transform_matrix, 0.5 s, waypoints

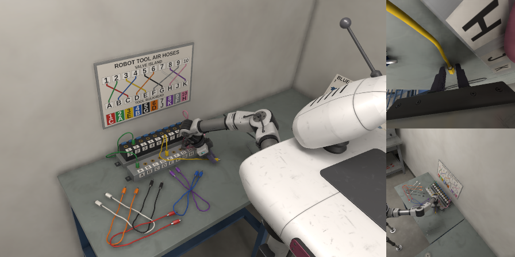R 779 -122 16, -23 -54 -81, 92 -40 0, 24. Base. Camera -142 542 1025, 69 -41 -60, -47 -88 6
matrix: 0.323 0.918 -0.231 0.779 0.740 -0.397 -0.543 -0.122 -0.590 0.004 -0.807 0.016; gripper: 0.024
base: 0.000 0.000 0.000

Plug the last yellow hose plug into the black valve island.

matrix: 0.322 0.918 -0.231 0.779 0.741 -0.396 -0.542 -0.122 -0.589 0.003 -0.808 0.016; gripper: 0.000
